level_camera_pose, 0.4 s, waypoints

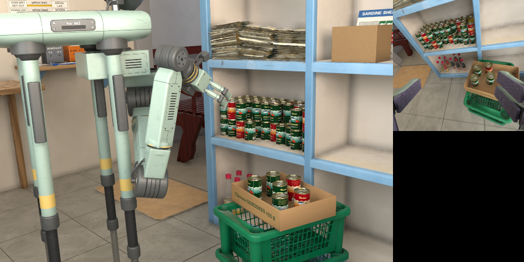R 38 195 1330, 44 53 73, 74 25 -63, 120. Base. Camera 984, -1 23 97, 100 5 0
R509549582544553573574525437120 B500500500

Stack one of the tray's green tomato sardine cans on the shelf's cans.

B505525499
